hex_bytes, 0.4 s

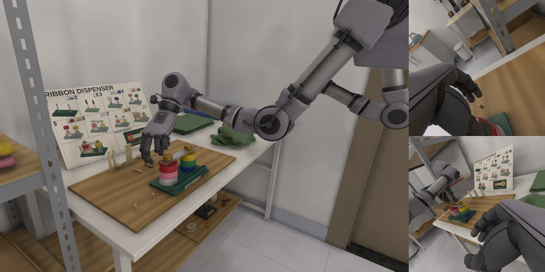R 321 262 912, -22 50 -84, -97 0 25, 29, tips 15 25 125, 22 69 126, 5 69 125, -13 70 122, -33 70 109. L -140 317 660, 0 100 0, 42 0 91, 45, tips 15 -17 125, 23 -77 126, 5 -77 125, -11 -40 66, -27 -37 59. Base. Camera 437, 1 35 94, 100 -3 0

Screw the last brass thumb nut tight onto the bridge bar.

800800800800800800B188008008008008008008008008008008008008008008006BA9027FB800800800A187F97A17F18008497F58008347F38018007F2800800800800800800
